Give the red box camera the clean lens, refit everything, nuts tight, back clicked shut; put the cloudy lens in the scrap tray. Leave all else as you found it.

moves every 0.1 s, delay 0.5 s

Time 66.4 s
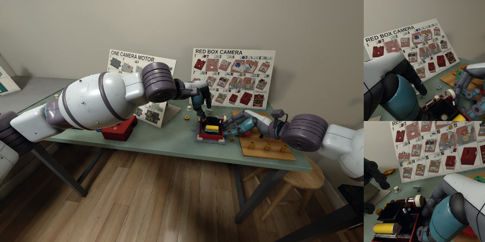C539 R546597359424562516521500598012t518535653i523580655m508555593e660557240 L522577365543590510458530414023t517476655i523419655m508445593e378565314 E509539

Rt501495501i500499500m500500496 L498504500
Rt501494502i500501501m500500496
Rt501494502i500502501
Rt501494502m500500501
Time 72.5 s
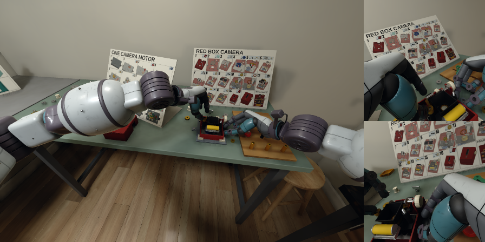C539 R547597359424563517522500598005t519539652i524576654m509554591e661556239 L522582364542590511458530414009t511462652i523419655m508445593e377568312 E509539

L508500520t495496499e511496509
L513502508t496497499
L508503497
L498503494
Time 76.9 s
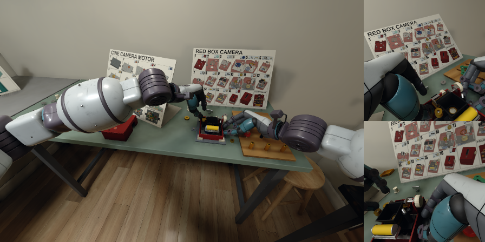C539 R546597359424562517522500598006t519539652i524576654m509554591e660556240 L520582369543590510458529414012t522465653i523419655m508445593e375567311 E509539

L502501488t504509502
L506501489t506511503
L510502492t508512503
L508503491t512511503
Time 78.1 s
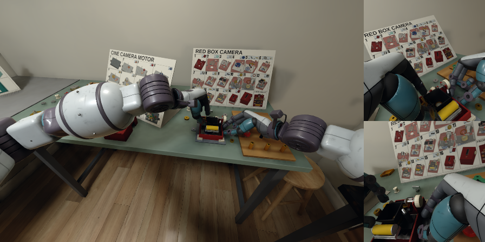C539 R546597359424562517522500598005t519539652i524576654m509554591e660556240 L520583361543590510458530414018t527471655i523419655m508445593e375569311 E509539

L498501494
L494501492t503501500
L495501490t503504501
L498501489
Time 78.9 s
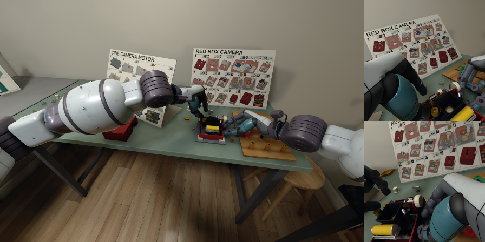C539 R547597359424562517522500598006t519539652i524576654m509554591e660556240 L520583367543590510458530414007t519460652i523419655m508445593e376568312 E509539

L504504487t515506502
L493501494t511498500
L479498507t503497500e483492490
L480498518t499496500
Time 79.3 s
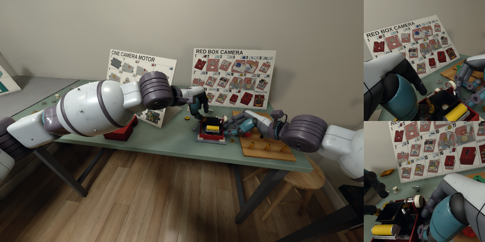C539 R547597359424563517522500598006t519539652i524576654m509554591e660556240 L521582364543590511458530414009t513462652i523419655m508445593e376568311 E509539

L494498525t495496499
L508501520t495497499
L513503508
L508503498
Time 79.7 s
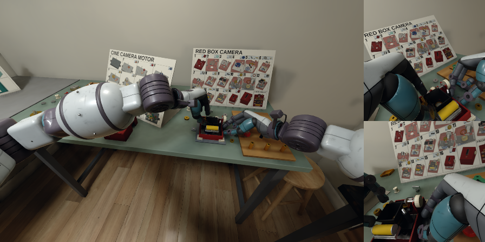C539 R546597359424562517522500598006t519539652i524576654m509554591e660557240 L521583361543590510458530414017t527469654i523419655m508445593e376569311 E509539

L498502494
L494501491
L495501489t503504501
L498501489t504506501
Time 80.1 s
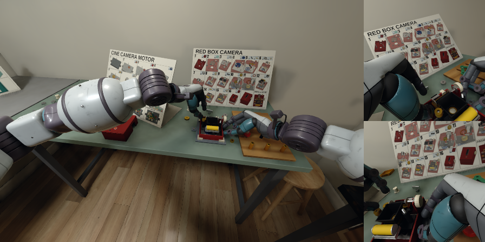C539 R546597359424562517522500598006t519539652i524576654m509554591e660557240 L520583369543590510458529414012t522465653i523419655m508445593e375568311 E509539

L502501489t505507502
L506501490t506507502e505498504
L510501493t509506502e508500506
L508501494t510500501
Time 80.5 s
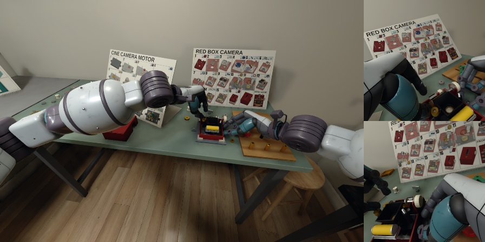C539 R547597359424562517522500598006t519539652i524576654m509554591e660556240 L520583367543590510458530414007t519460652i523419655m508445593e376569312 E509539

L500500491t508496500
L489499495t504495499
L479498506t504496499
L478499512t499497499
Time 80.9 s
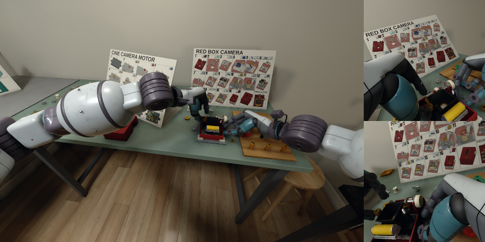C539 R547597359424563517522500598005t519539652i524576654m509554591e660556240 L522583363543590510458530414017t517470654i523419655m508445593e376568312 E509539

Lt496498500
L496500502t495499500
hold
hold
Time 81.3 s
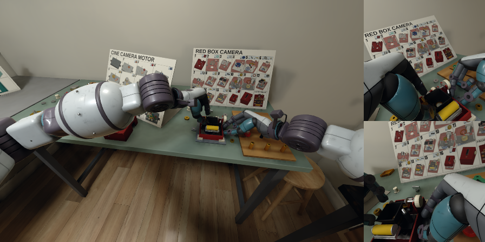C539 R546597359424562517522500598005t519539652i524576654m509554591e660556240 L520582361543590510458530414014t526467654i523419655m508445593e375569311 E509539

L503500512e506497506
L508499522e514497511
L512501515e514501510
L511503502
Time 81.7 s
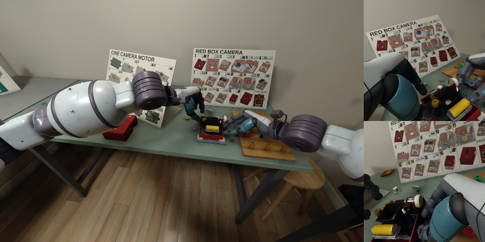C539 R546597359424562517522500598005t519539652i524576654m509554591e660556240 L516582364543590510458530414012t522464653i523419655m508445593e371568309 E509539

L503503495
L495502493
L494501491t502503501
L496501489t502506501
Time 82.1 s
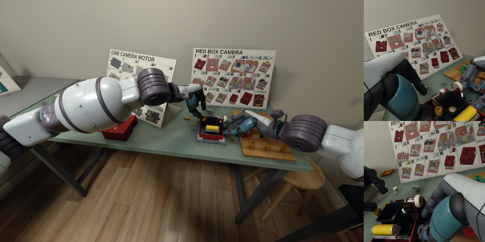C539 R547597359424562517522500598006t519539652i524576654m509554591e660556240 L519582369543590510458529414011t521464653i523419655m508445593e374567311 E509539

L500501489t504508502
L504501489t505511502
L508501491t507513503
L510502492t511514503
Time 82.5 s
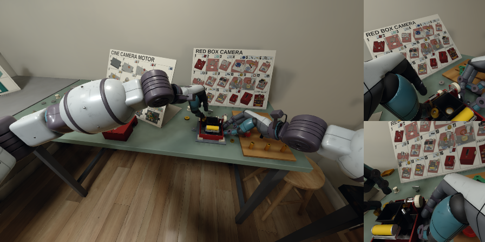C539 R547597359424562517522500598006t519539652i524576654m509554591e660556240 L521583367543590510458530414006t520459652i523419655m508445593e376568312 E509539

L506503488t514515504
L500503484t518515504
L490502494t521514504e489497493
L480500513t505500501
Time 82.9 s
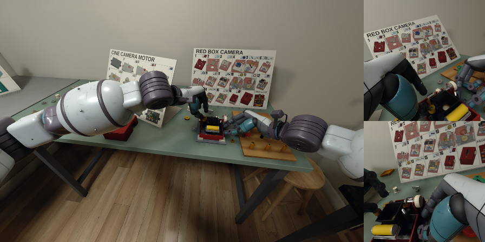C539 R547597359424563517522500598006t519539652i524576654m509554591e660556239 L521582364543590511459530414004t514457651i523419655m508445593e376568311 E509539

L486499524t495493499
L501499524t492491499
L511501514
L512503502
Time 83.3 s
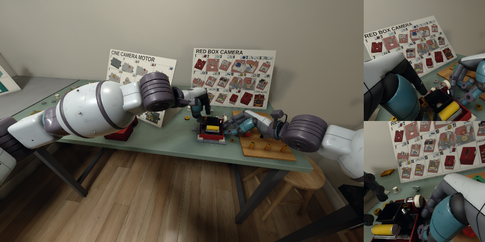C539 R547597359424562517522500598006t519539652i524576654m509554591e660556240 L522582360543590510458530414019t526471654i523419655m508445593e376569312 E509539

L503503495
L495501493t501501500
L494501491t502503500
L496501489t502506501e495498497
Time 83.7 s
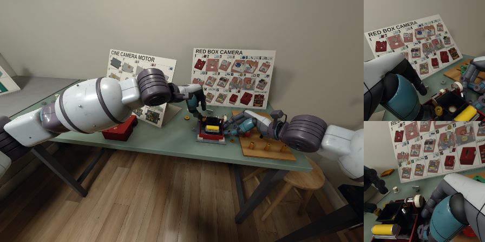C539 R547597359424562517522500598006t519539652i524576654m509554591e660556240 L519582369543590510458529414013t523466654i523419655m508445593e374567311 E509539

L500501489t503508502
L504500489t505512503
L508501490t507513503
L509502491t510515504
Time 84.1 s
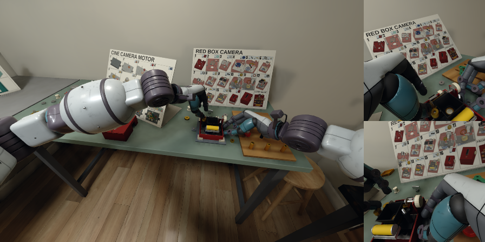C539 R547597359424562517522500598006t519539652i524576654m509554591e660556240 L521583368543590510458530414006t520459652i523419655m508445593e376568312 E509539

L506503488t514516504
L501503484t518517504
L495501490t520518504
L488497504499499499500t511505501
